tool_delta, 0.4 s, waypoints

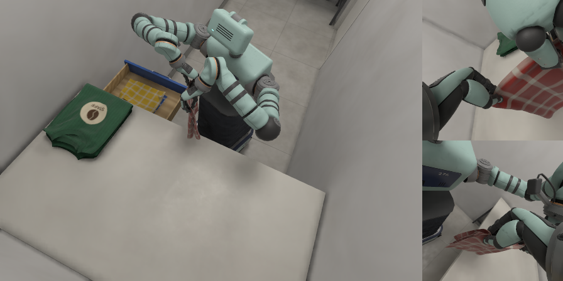R -8 787 657, -1 100 0, 91 1 -41, 0, tips 12 28 105, 18 40 105, 3 42 107. L -8 787 531, 7 97 -23, 96 0 29, 0, tips 14 -28 105, 18 -41 105, 3 -39 105. Base. Camera 1898, 9 89 45, 99 -10 0

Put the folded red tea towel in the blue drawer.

R502497500500500501499t506540477i497476485m503483490 L501499499500499500501t504461478i496526484m502512492 B489483404
